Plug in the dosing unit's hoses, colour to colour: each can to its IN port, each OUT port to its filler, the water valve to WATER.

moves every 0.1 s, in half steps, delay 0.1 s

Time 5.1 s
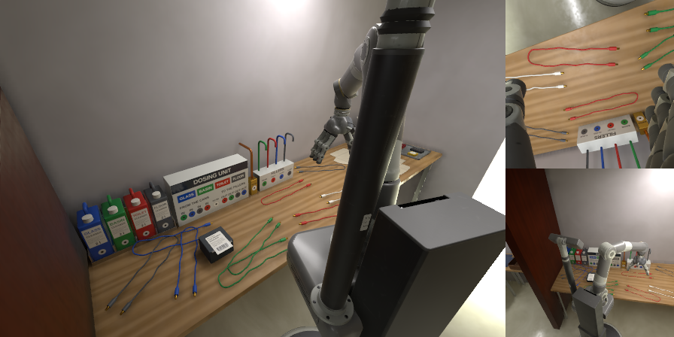C528 R589605481500600500403500474152t500408676i530590678m500590678r470590678e574501390

hold
Ri500503499r500503499
Ri500513494r500513494
Ri500520490r500520490
Ri500528482r500528482
Ri500522485r500522485
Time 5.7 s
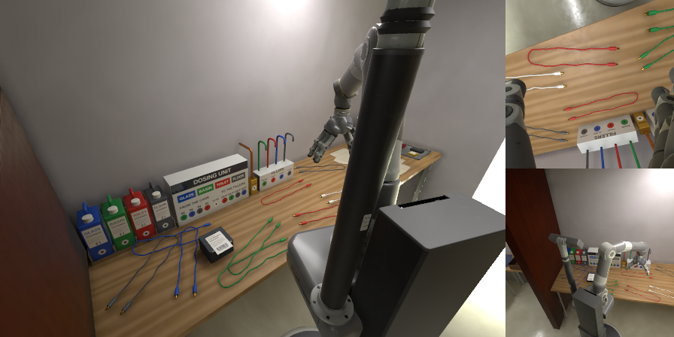C528 R589605481500600500403500474152t500408676i530605672m500590678r470605672e574501390

Ri500515489r500515489
Ri500508494r500508494
hold
hold
B505500500
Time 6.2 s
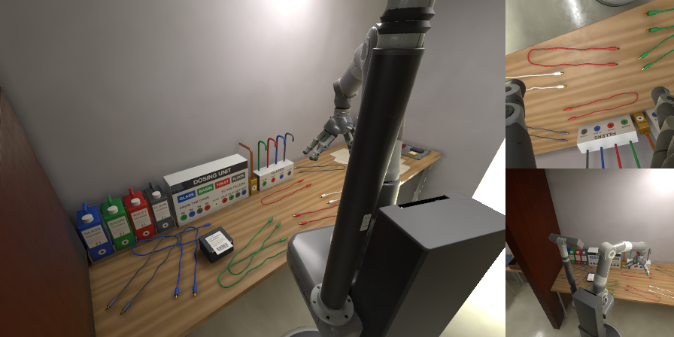C528 R589605481500600500403500474152t500407676i530624657m500590678r470624657e574501390

B517500500
B532500499
B544500499
B551500499
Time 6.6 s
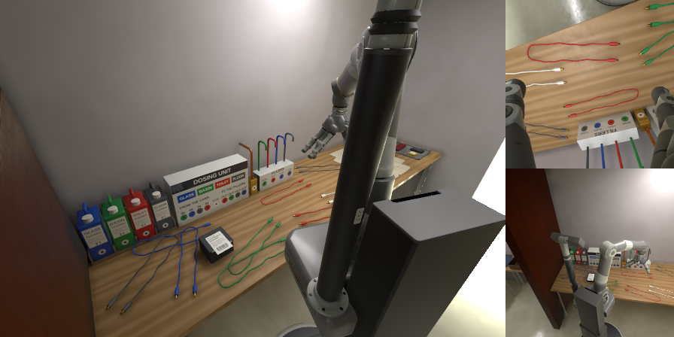C528 R588605487500600500403500474152t500407676i530623658m500590678r470623658e572501397

B552500499
B547500499
B536500500
B522500500
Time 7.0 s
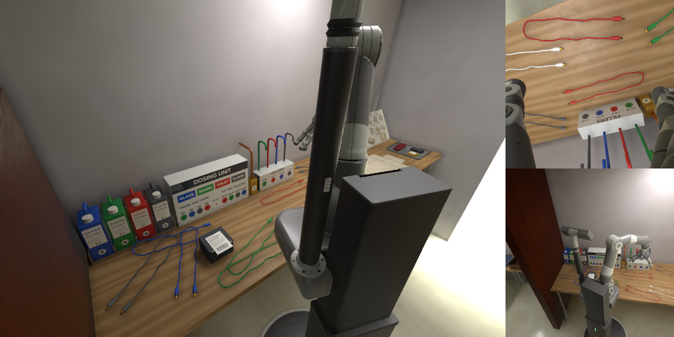C528 R582605510500600500403500474152t500407676i530623658m500590678r470623658e567501418

hold
hold
hold
hold
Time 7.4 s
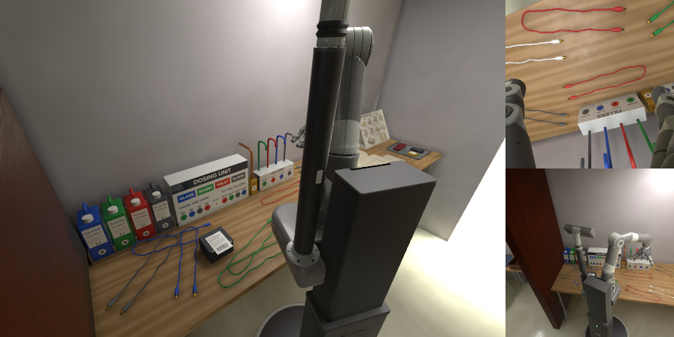C528 R581605515500600500403500474152t500407676i530623658m500590678r470623658e565501424

hold
hold
hold
R485518492500508500500t500507500m500494500
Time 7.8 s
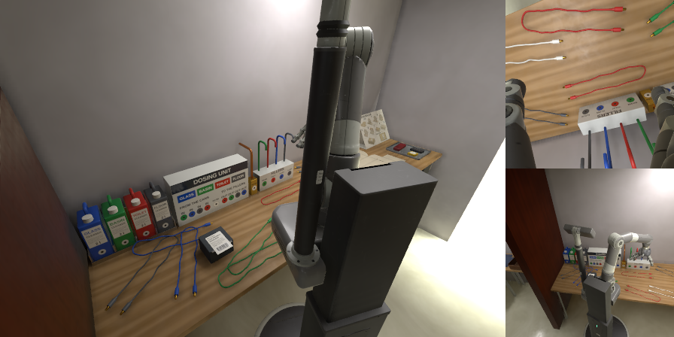C528 R581605515500600500403500474152t500407676i530623658m500590678r470623658e565501424

R470538484501518501500t500512500m500488500
R452556476501528501500t500511500m500489500
R439570468501534501500t500510499m500490499
R431580462503538503500t500508499m500490499
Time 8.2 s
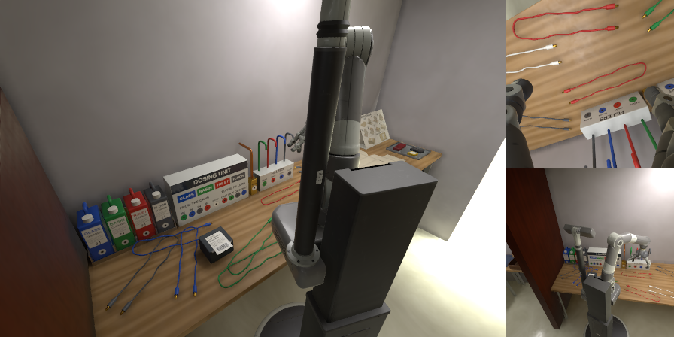C528 R574613512499600500401500487139t500418677i530623658m500579679r470623658e564501423

R427584461504540502500t500507500m500489500
R427586461504542502500t500506500m500488500
R427586461503542503500t500507500m500488500
R428586462503542503500t500507500m500488500
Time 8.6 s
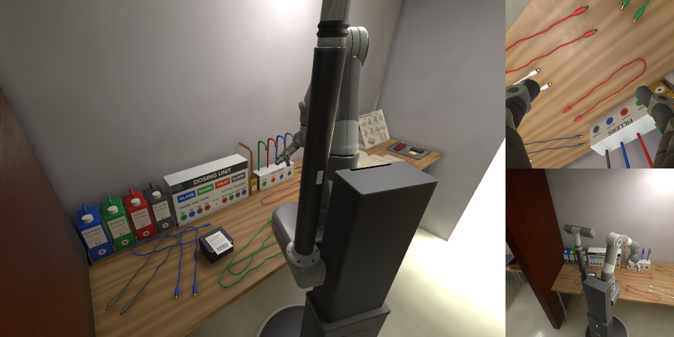C528 R558632503499600503402499518118t500426676i530623658m500567678r470623658e561501424

R427586461504542502500t500508499m500488500
R427586461504542502500t500508499m500488500
R426586462504542502500t500509500m500488497
R426586462504540502500t500509500m500488491
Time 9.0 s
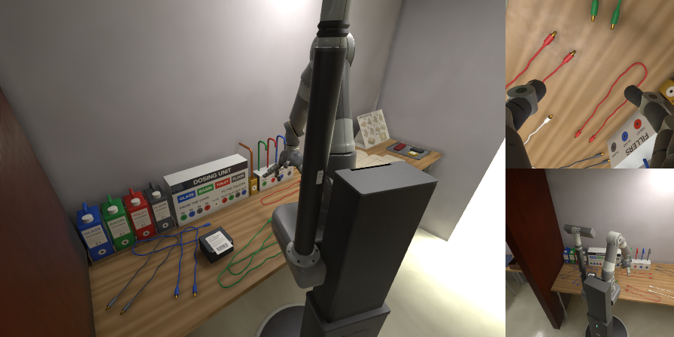C528 R544649496500600505411497546098t500433676i530623658m500555678r470623658e554504431

R427588461506540500500t500510500m500487485
R427586461506542500500t500510500m500488485
R431586462504540502500t500510500m500490490
R449586473503530500500t500511494m500497496
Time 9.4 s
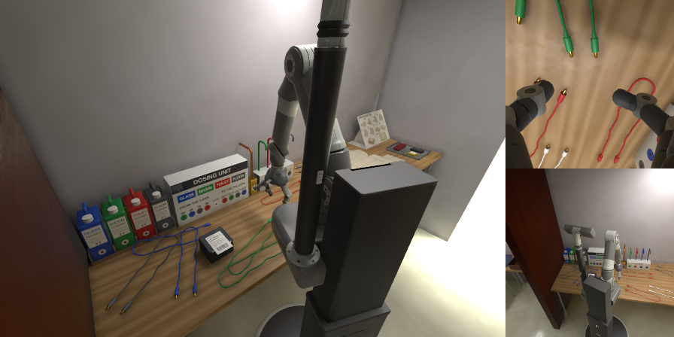C528 R526671486502600508434495575068t500444676i530623658m500536664r470623658e536512441

R468582486503518500500t500512489m500497499
R485566492501508501500t500512485
R494548497t500513486m500498500
R500524500t500510494i500501499m500496499r500501499
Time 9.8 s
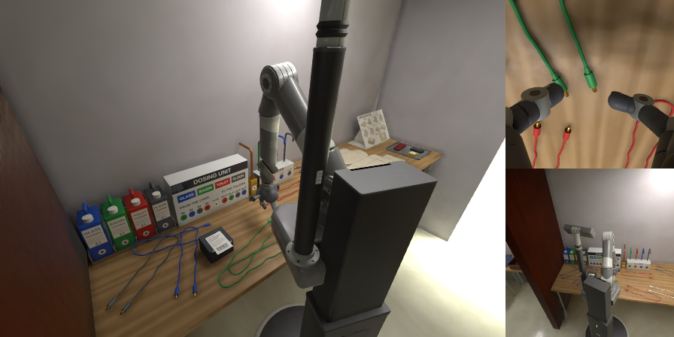C528 R518689482504600509447494584049t500459667i530623658m500531660r470623658e521524450

Rt500507501i500498501m500485494r500498501
Rt500496502i500502498m500499500r500501498
Rt500498498m500503501
R500500500500498500500t500499497m500508503
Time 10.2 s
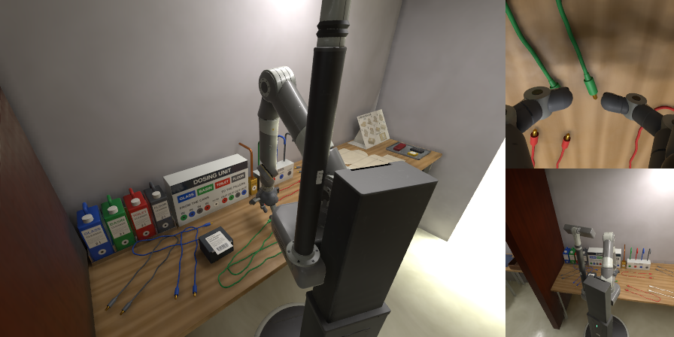C528 R518692482503600509446494584031t500468661i530620661m500522657r470619662e520527452

R500498500499488499500
R499496501496476498500t500502499i500503497
R498494504493466495500i500503497r500503497
R498496504493460493500t500502500
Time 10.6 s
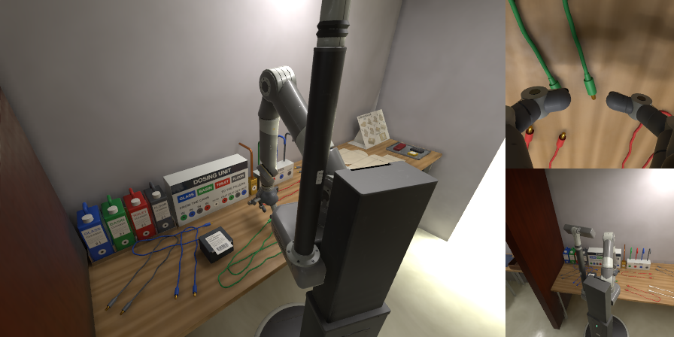C528 R517692482503600508438495579039t500467658i530622659m500529660r470619662e521527453

R497502503495466494500t500501500i500504496r500506495
R497508500497478497500
R500506500499490499500
hold
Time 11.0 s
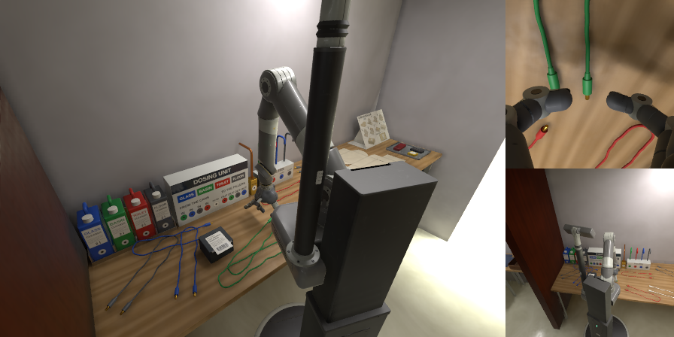C528 R517692482506600505422501562038t500468658i530622659m500529660r470619662e521527454

R500500500500500500500i500503497
hold
Rt500504500m500496500
R500506500501508501500t500505500i500503497m500495500
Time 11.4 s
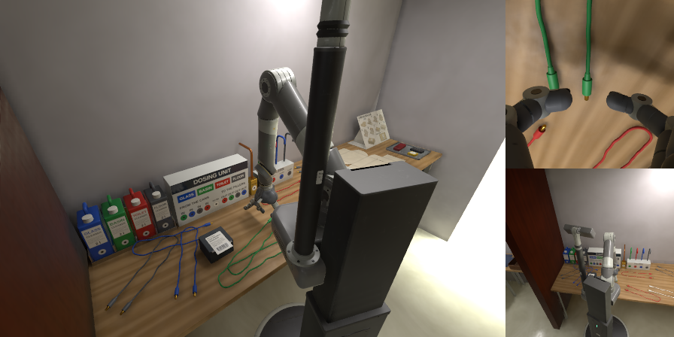C528 R517692482506600505420502560038t500468658i530622660m500529660r470624657e521528454

R500514500503516503500t500505500
R501518499503520503500t500504500m500495500
R500518500504522504500t500503500m500495500
R499518499504522504500t500503500m500495500
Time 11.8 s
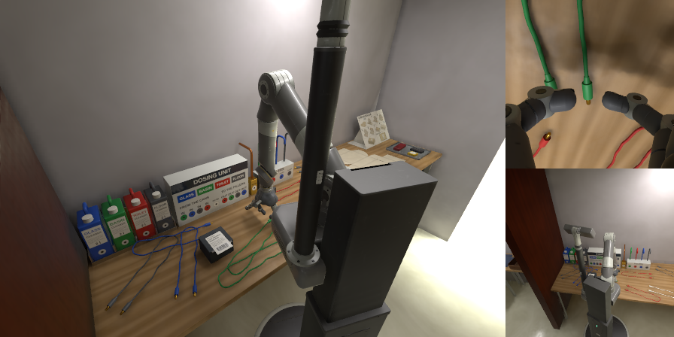C528 R517695482505600506428499570027t500473658i530621661m500523660r470624657e520530455

R500518497503522503500t500503500m500495500
R500520500503522503500t500504499m500495500
R500522500504520504500t500504499m500495500
R500530500503512503500t500504499m500495500
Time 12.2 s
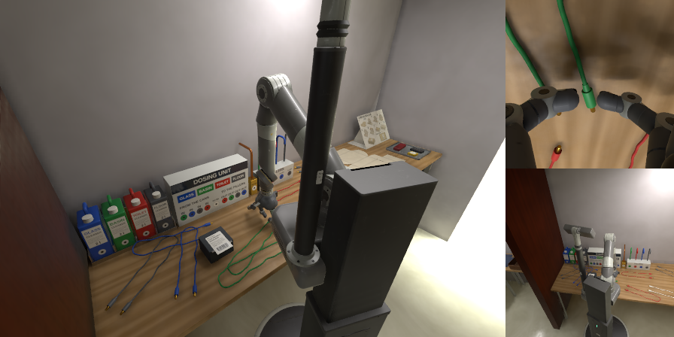C528 R517699482503600508440496580019t500476658i530621661m500518660r470624657e518533458

R500532500501506501500t500504500m500495500
R500522500t500504500m500495500
Rt500504500m500495500
R501498499500500500500t500504500m500495500
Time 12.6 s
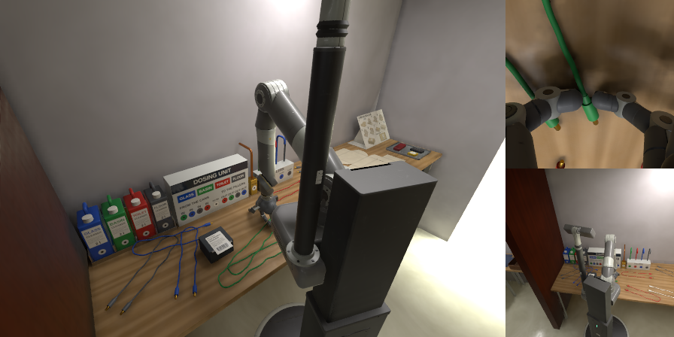C528 R517705482503600509445494583008t500480658i530621661m500512660r470624657e517538462

Rt500505500m500501500
R500500500t500505500m500502500
Rt500503498i500503497m500494497r500499501
Ri500500499r500496503
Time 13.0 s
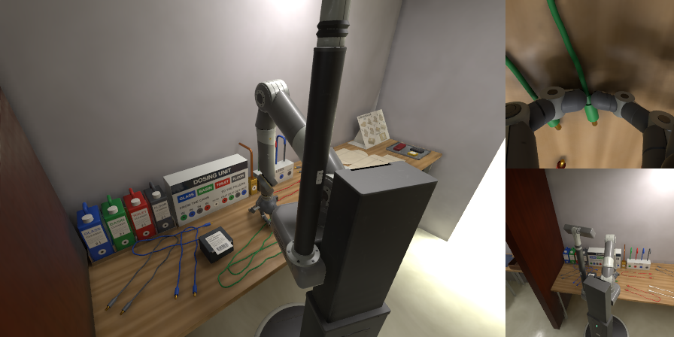C528 R517705482503600509445494583003t500485658i530621661m500512660r470624657e517538462

Ri500498501r500494505
Rt500503498i500498502m500493496r500494505
Ri500499501m500492496r500492506
Rt500504498i500499500r500492506
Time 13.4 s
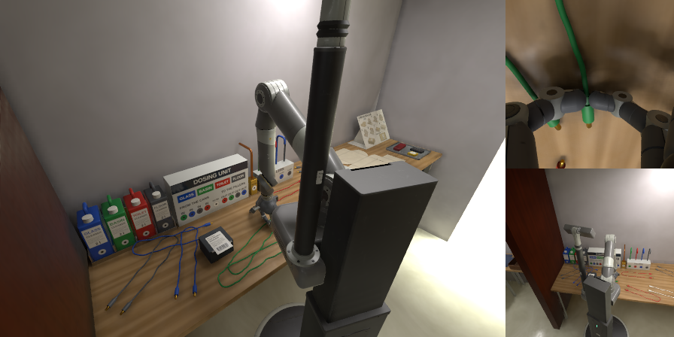C528 R517705482503600509445494583002t500484658i530614666m500509660r470619662e517538462

Rt500505497i500499501m500491495r500492506
Rt500506497i500498501m500490494r500492505
Ri500494504m500489494
R500496500t500507497i500495503r500496503
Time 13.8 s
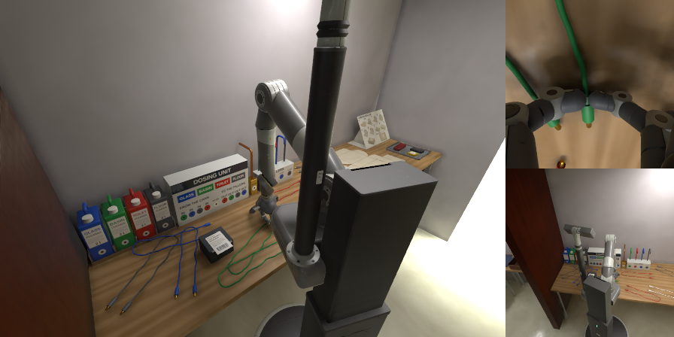C528 R517705482503600509445494583002t500484658i530614666m500509660r470610668e517538462

R500476500t500507496i500495503m500488493r500496502
R500452500t500508496i500496502m500487492
R497430500500496500500t500509495i500496502m500486491r500500499
R493422504500488500500i500496502m500486491r500499500
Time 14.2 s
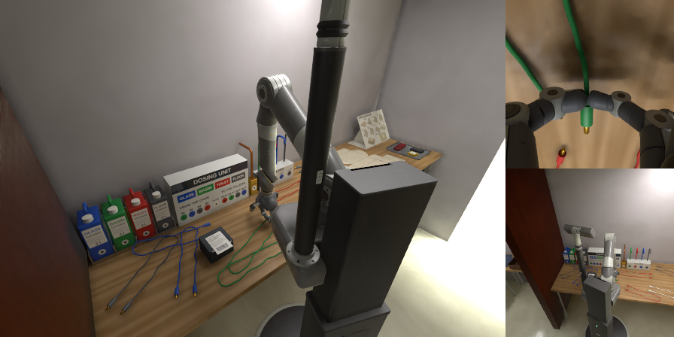C528 R517698482502600509445494583000t500484658i530606670m500508660r470603672e518533458

R482444510500474500500t500509495m500485491
R471474515501460499500t500510495i500499500m500484490r500499500
R465494521501452499500i500501500r500501500
R464502519500450500500t500511494i500502499m500483489r500502499
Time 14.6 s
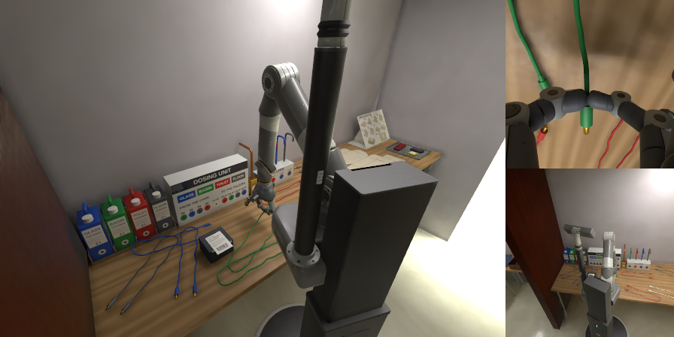C528 R512687485500599510426493567000t500485658i530603672m500508660r470603672e523524450

R467506517500450500500m500482488
R465504518500450500500t500512493m500481487
R464504519500450500500i500499500m500480487r500499500
R466504519501450501500
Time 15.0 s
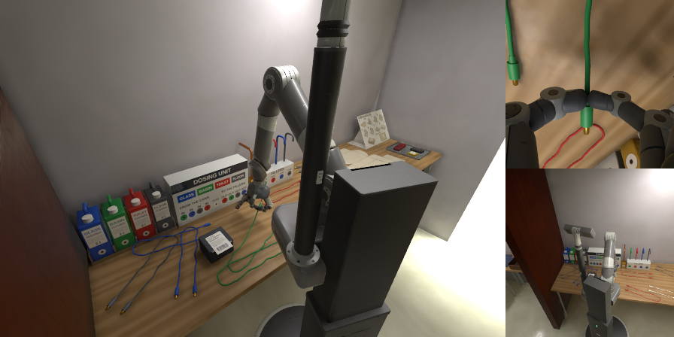C528 R504688489497600509406494534000t500485658i530605671m500508661r470605671e524526454

R466504519501452501500t500513492i500498501m500479486r500498501
R465504518500452500500t500514492i500498501m500478485e507514520
R465504518500450500500e509514522
R465504518501450501500t500515491i500498501m500477484r500498502
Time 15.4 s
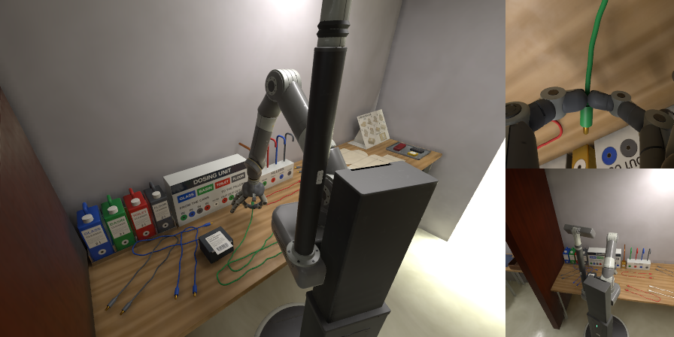C528 R496689493493599508400494496000t500485658i530603672m500508661r470603672e526529459

R466504519501450501500i500498502m500476483r500497502
R466504519501450501500
R465504521501452501500t500516490i500497502m500474482r500497501
R463506522499456501500
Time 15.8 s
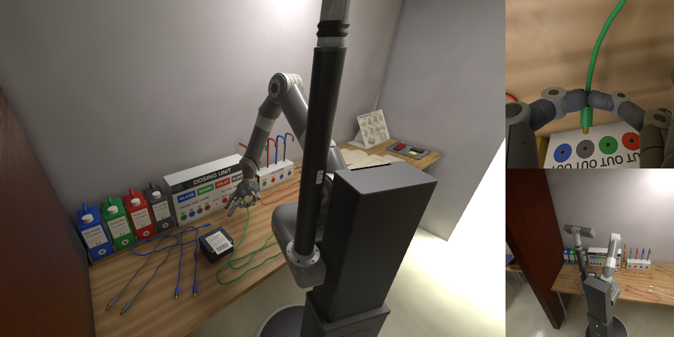C528 R488690497490599505410493457000t500485658i530602673m500508661r470600674e529533464

R460514533499468501500t500517489m500473480r500498501
R461522543501480501500t500518488i500498501m500472479r500498501
R465522542501488501500
R473518535t500519488i500497501m500471478r500497501
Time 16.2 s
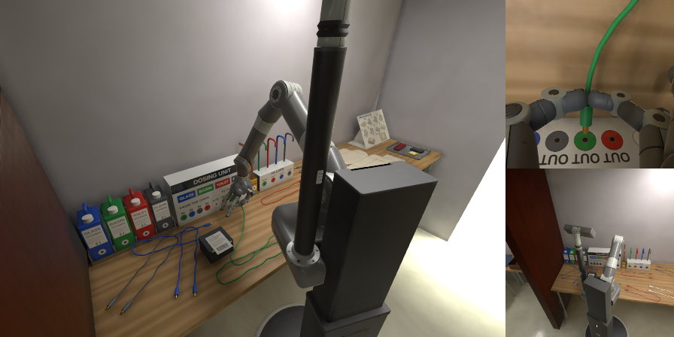C528 R479694505489599503422493438000t500485659i530599675m500507661r470598675e531541472

R486510521
hold
Ri500498501r500499501
hold
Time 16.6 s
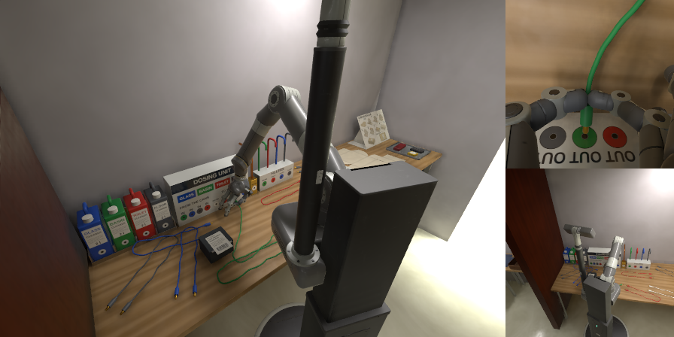C528 R476696508489599503422493438000t500486659i530596676m500508662r470595676e530545475

hold
hold
hold
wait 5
R496502504497502497500
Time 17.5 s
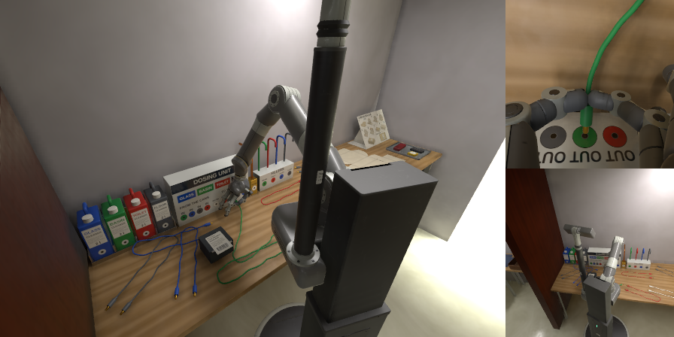C528 R476696508489599503422493438000t500486659i530594677m500508662r470595676e530545475

R491504508496504496500
R489506512496504496500
R491506511497504497500
R492504510
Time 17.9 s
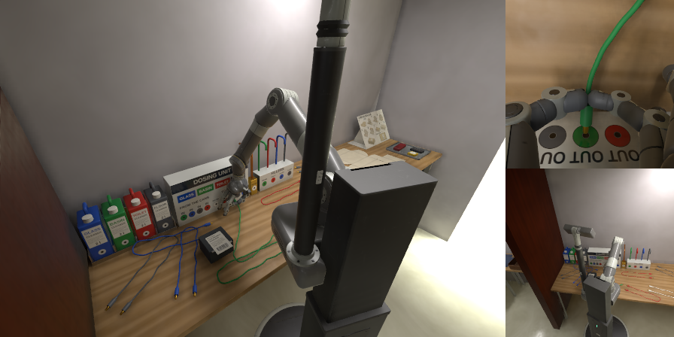C528 R475697510492600500420493440000t500486659i530594677m500508662r470595676e528548476

R492502512
R492502512
R492504510
hold
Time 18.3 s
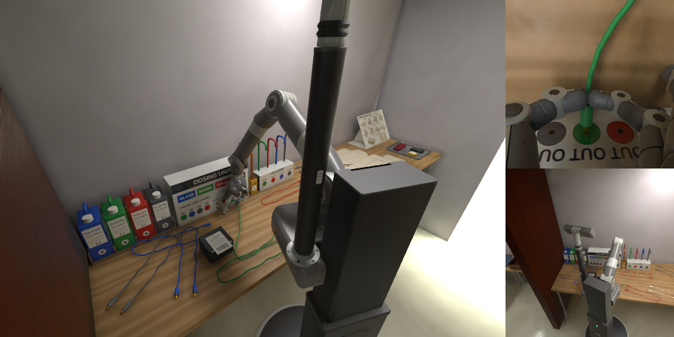C528 R473698513492600500420493441000t500486659i530594677m500508662r470595676e528550477

hold
hold
hold
hold
hold
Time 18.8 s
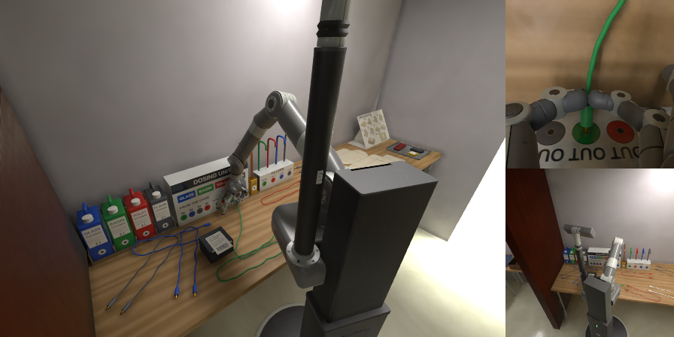C528 R473698513492600500420493441000t500486659i530594677m500508662r470595676e527551477

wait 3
R499496501501498501500
R497492503503496503500
R498490504503494503500
R498488504504494504500
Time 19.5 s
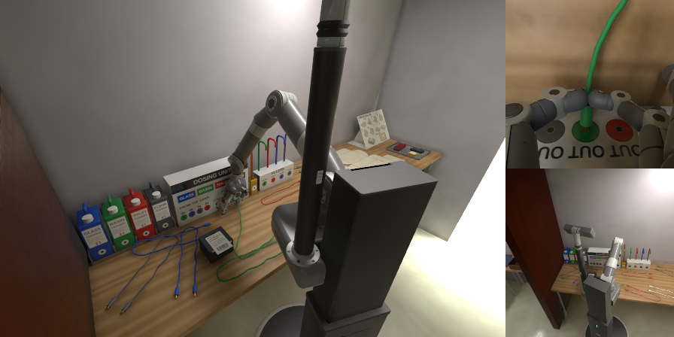C528 R472697513491600501421493439000t500486659i530594677m500508662r470595676e528550477

R496486504506494503500
R496486504506494503500
R496486504504494504500
R496488504504494504500
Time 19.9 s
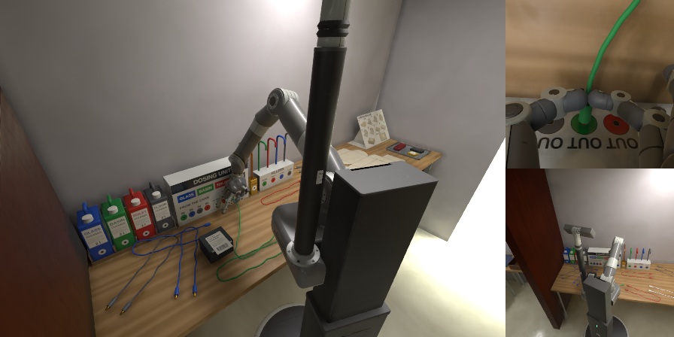C528 R472695513488599503424493436000t500485660i530594677m500508662r470595676e529548476

R492488510507494505500t500520486m500470477
R488488514507496505500
R486490515504496504500
R485488519504496504500
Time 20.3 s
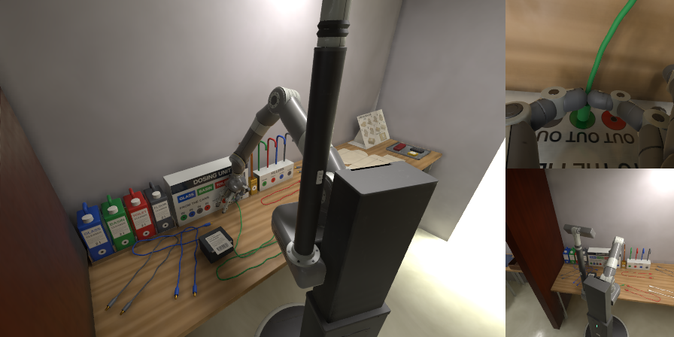C528 R471694514486599505426493433000t500485661i530594677m500507662r470595676e530547476

R486488518506496503500
hold
hold
R491492511
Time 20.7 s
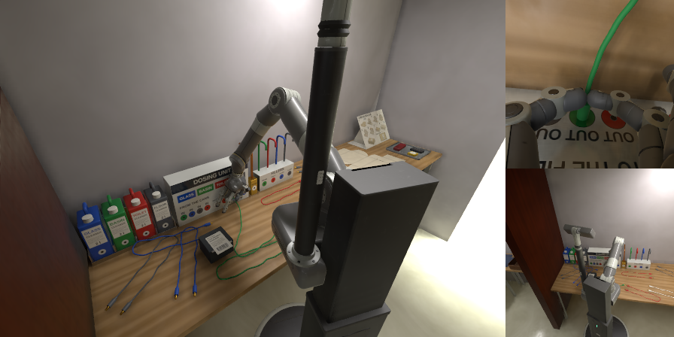C528 R471694514486599505427493432000t500485661i530594677m500507662r470595676e530547476

R494494505
R500496500
R503498497
R504498496501500501500
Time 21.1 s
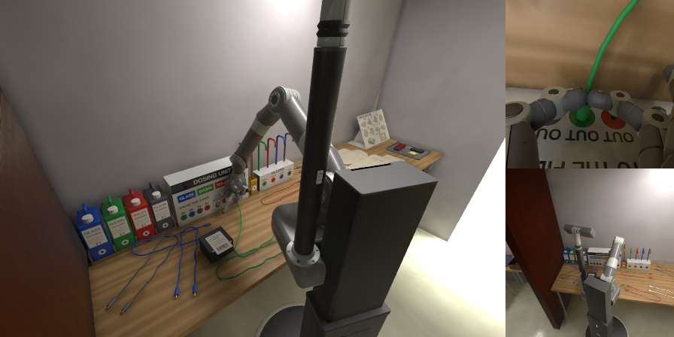C528 R471694514485599506428493431000t500484661i530594677m500507662r470595676e530547476

hold
hold
R503498497t500519486i500503498m500474479r500503499
Rt500505492i500515492m500492490r500514492
R501498499t500490496i500522487m500514497r500517491
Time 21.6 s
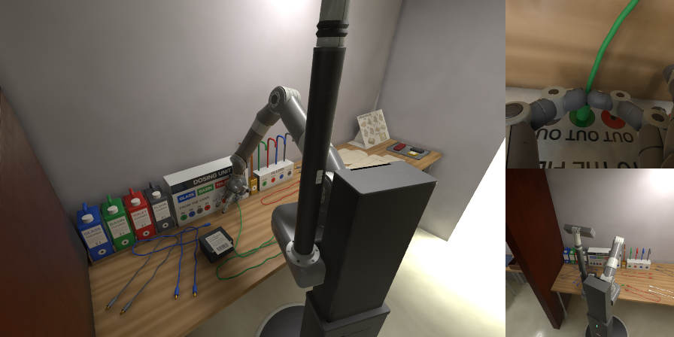C528 R471694514484599507428493431000t500484661i530595676m500507662r470595676e530546476

Rt500484498i500526483m500522498r500526482
Rt500482500m500525500r500517488
R503498497t500488501i500510492m500515501r500512490
R504484496t500495501m500505501
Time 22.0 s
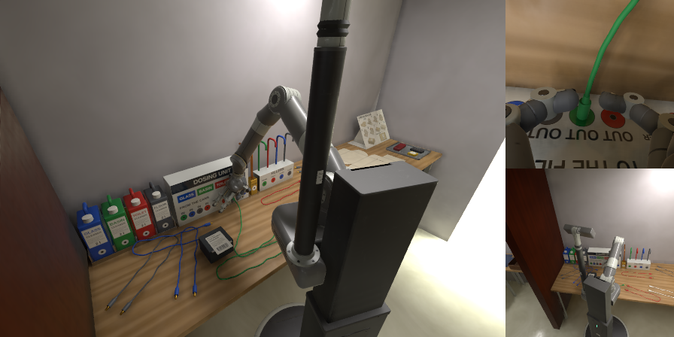C528 R471694514484598507428493431022t500475658i530619662m500520659r470616664e530546475

R510466493t500499500
R516456488
R519458480497502500500
R534456466494506500500t500501500
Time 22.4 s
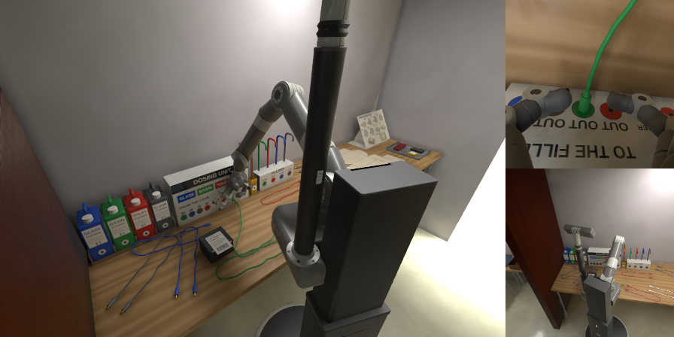C528 R474688513484598507428493431039t500468658i530624657m500530660r470624657e533541473

R551452452493510501500
R561450442491510502500
R563452441490510501500
R549464453490510501500
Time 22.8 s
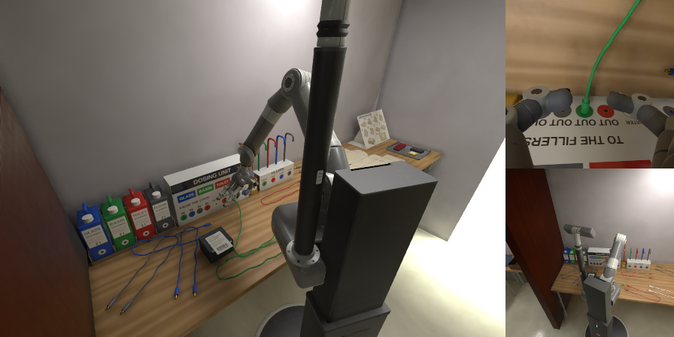C528 R484677503483599504424490436038t500468658i530624657m500530660r470624657e543529466

R533476468493506501500
R515488484
hold
hold
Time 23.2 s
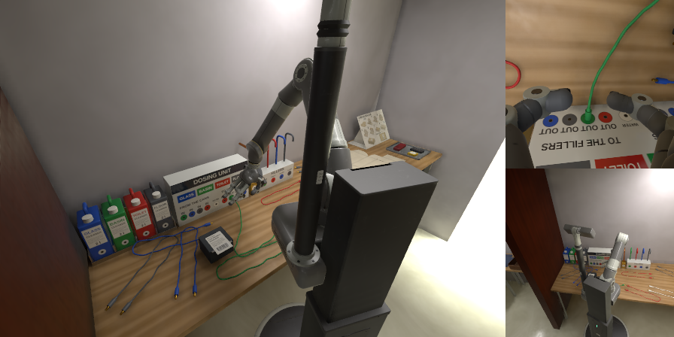C528 R492671495482598501421486441038t500468658i530625657m500530660r470625657e551522461

hold
R520504495499514499500
R540508491500528497500
R560512486500540497500
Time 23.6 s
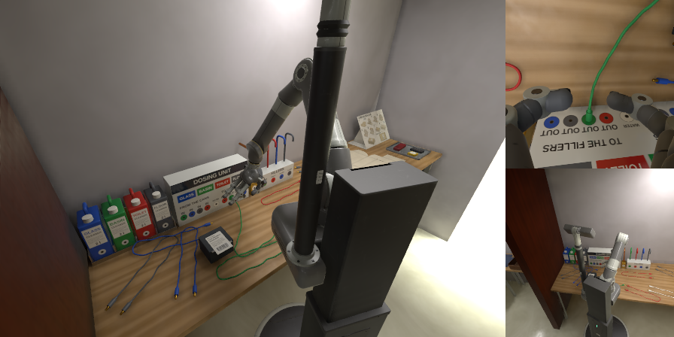C528 R493672495483599501418486444038t500468658i530625657m500530660r470625657e551522461

R579514483502552496500
R592518479502560496500
R595518477500564494500
R597518480499566496500
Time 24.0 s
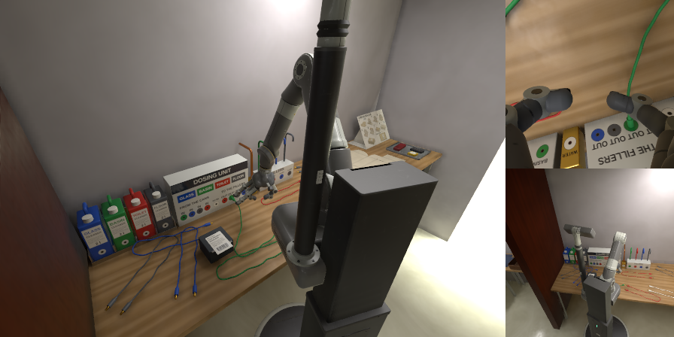C528 R507674492486599506404489473038t500468658i530625657m500530660r470625657e549517455

R597520480499566496500
R599520478497566494500
R592524479497562494500
R569540484499546496500
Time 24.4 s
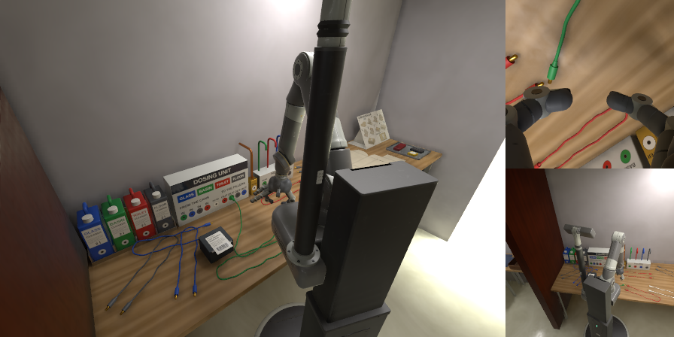C528 R532679486495599510405492531038t500468658i530625657m500530660r470625657e548516453

R543556491499528496500
R520556495499512496500
R504542499
R500522500500500500500
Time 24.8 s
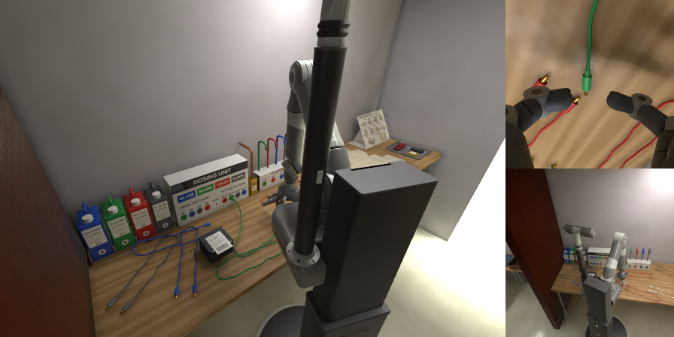C528 R543689484499600510416494553038t500468658i530625657m500530660r470625657e545523461

R500506500
hold
hold
R499518501501500499500t500504500m500496500
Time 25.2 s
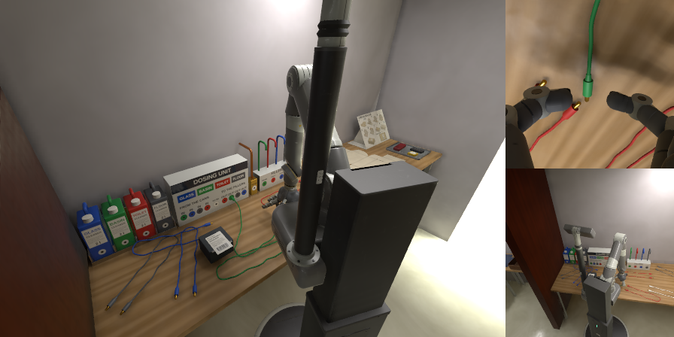C528 R543693484500600510416494554038t500468658i530625657m500530660r470625657e544526464

R497538503503502500500t500505500m500495500
R496544504m500495500
R497542503t500504500m500495500
R499536501m500495500
